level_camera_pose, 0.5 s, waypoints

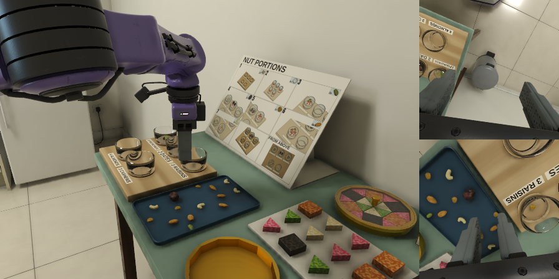R -49 303 613, 1 100 1, -11 0 99, 26. L -351 109 891, 0 100 0, -68 0 73, 94. Base. Camera 413, 1 41 91, 100 -3 0
R488576403501600501489500599026 L412527473500600500432500573094 B500500500

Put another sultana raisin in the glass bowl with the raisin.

R484584384500600501477500597026
